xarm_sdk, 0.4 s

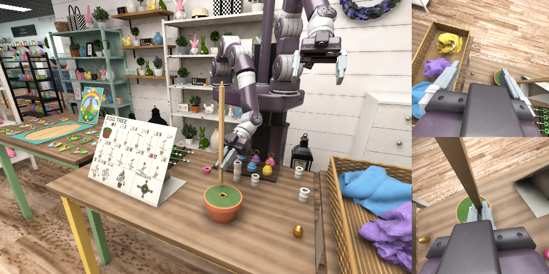R 477 202 920, 83 7 -56, 8 -100 -1, 11. L 351 415 1219, 68 30 -67, 41 -91 1, 94. Base. Camera 934 618 1269, -63 -68 -36, -73 68 -1
right.set_servo_cartesian([477.0, 201.5, 919.5, -179.2, -56.0, 3.8])
right.set_gripper_position(100)
left.set_servo_cartesian([351.1, 414.6, 1219.1, 179.4, -47.8, 24.6])
left.set_gripper_position(850)
base.move(0.0, 0.0, 0.0)

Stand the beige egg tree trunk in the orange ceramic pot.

right.set_servo_cartesian([502.6, 234.1, 913.6, -179.0, -56.0, 3.7])
right.set_gripper_position(1)
left.set_servo_cartesian([351.4, 414.9, 1218.8, 179.4, -47.8, 24.6])
base.move(0.1, 0.1, 0.0)
